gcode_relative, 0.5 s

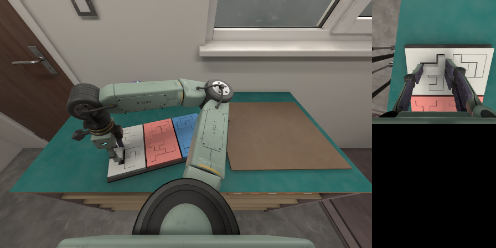R 462 272 73, -4 11 -99, 96 27 0, 49. Base. Head 0 50. Camera 233 0 517, 64 0 -77, 0 -100 0

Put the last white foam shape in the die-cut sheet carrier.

G91 G1 X-0.2 Y-0.8 Z-9.2 A0.5 B0.0 C0.6 S48.7
